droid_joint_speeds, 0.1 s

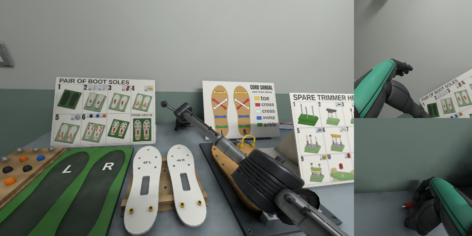R joints 96 6 -56 38 22 -62 70, 846 -118 -1, 32 17 -93, 82 -55 17, 11, tips 18 29 106, 18 66 108, 6 43 74, -10 40 66, -22 39 60. L joints 149 65 -64 117 67 -85 49, 474 236 454, 76 1 -65, -65 0 -76, 96, tips 15 12 123, 21 -106 124, 4 -106 125, -13 -107 122, -28 -104 102. Torso joints 115. Base. Head -8 6. Camera 236 -13 328, 91 -14 -40, -13 -99 4

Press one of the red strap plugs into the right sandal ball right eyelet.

[0.00, -0.01, 0.00, -0.02, 0.00, 0.01, 0.00, 0.94, -0.010, 0.020, 0.000, 0.000, -0.020, 0.000, 0.000, 0.000, 0.000, 0.000, 0.000, 0.000, 0.000, 0.000, 0.000, 0.00, 0.00, 0.00, 0.00, 0.00, 0.00, 0.00, 0.00, 0.000, 0.000, 0.000, 0.000, 0.000, 0.000, 0.000, 0.000, 0.000, 0.000, 0.000, 0.000, 0.000, 0.000, 0.000, 0.000, 0.000, 0.000, 0.00, 0.00, 0.00]
